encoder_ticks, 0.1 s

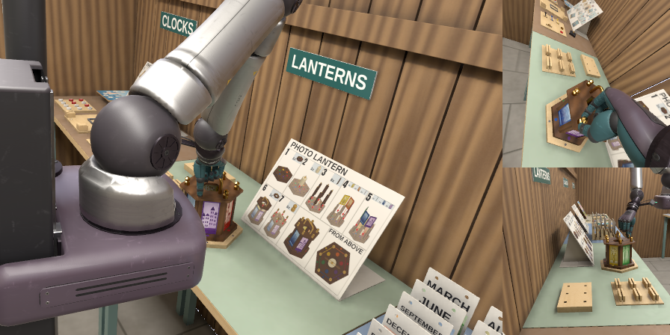R joints -26 51 27 114 16 -21 -41, 350 396 159, 3 5 -100, 49 87 5, 2, tips 15 33 124, 16 56 125, 6 43 71, -9 40 63, -21 39 56. Torso joints 897. Base. Camera -83 -518 646, 50 78 -37, 87 -47 16
1755,2630,2359,3349,2226,1807,1584,2,15,33,124,16,56,125,6,43,71,-9,40,63,-21,39,56,897,0,0,2048

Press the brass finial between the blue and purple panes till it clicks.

1756,2624,2359,3353,2227,1810,1584,0,16,48,120,18,42,120,6,43,69,-9,40,60,-21,40,55,897,0,0,2048
